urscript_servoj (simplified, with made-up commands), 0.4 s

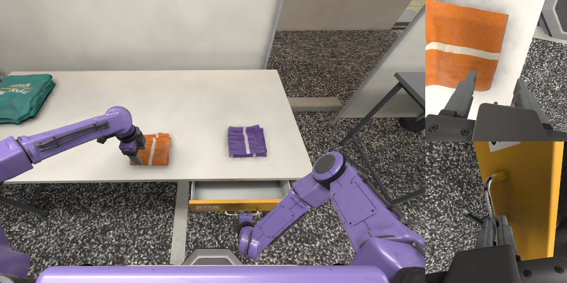R joints 68 16 32 107 -151 -88 79, 330 -124 689, 62 0 -78, 78 2 62, 10. L joints 84 56 76 94 -71 -83 -26, 517 294 881, 0 0 -100, -100 -1 0, 59. Torso joints 817. Base. Head 0 54. Camera 124 0 1522, 58 0 -81, 0 -100 0
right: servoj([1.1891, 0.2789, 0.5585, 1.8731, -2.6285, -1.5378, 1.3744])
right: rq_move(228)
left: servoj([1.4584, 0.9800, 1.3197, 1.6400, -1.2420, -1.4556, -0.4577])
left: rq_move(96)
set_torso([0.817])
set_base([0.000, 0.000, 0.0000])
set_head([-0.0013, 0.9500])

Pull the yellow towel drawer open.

right: servoj([1.1638, 0.2906, 0.5494, 1.9523, -2.6000, -1.5491, 1.3844])
right: rq_move(254)
left: servoj([1.4589, 0.9814, 1.3195, 1.6430, -1.2431, -1.4557, -0.4561])
set_base([0.000, 0.000, 0.0001])
set_head([-0.0029, 0.9495])
